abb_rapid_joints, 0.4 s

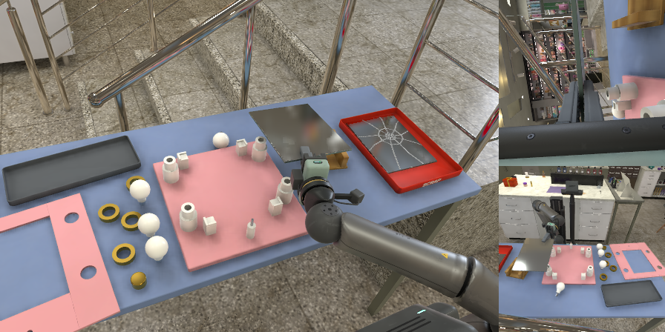R joints -58 -33 -24 124 -96 59 -2, 453 -21 1014, 93 -35 -13, -13 3 -99, 5. Torso joints 136. Base. Camera -72 414 1626, 62 -34 -71, -41 -91 8
MoveAbsJ [-58.0,-33.2,-23.7,123.7,-95.8,59.3,-2.2], vmax, fine, tool0;
g_MoveTo 5.0;
Set_torso [135.9];
Set_base [0.0,0.0,0.0];

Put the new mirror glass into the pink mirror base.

MoveAbsJ [-60.9,-25.6,-15.6,121.2,-91.7,66.2,3.6], vmax, fine, tool0;
g_MoveTo 0.5;
Set_base [0.0,0.1,0.0];
